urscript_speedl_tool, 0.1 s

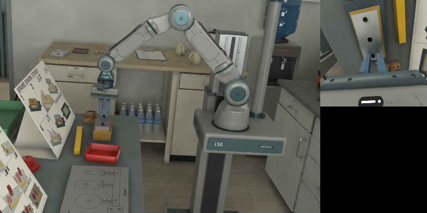R -185 647 1650, -1 100 0, -100 -1 3, 15. Base. Camera 734, 3 34 94, 100 -9 0

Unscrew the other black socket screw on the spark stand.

speedl(in_tool([0.000, 0.000, 0.000, 0.02, 0.03, 2.22]), a=5)
rq_move(220)
set_base([0.000, 0.000, 0.00])
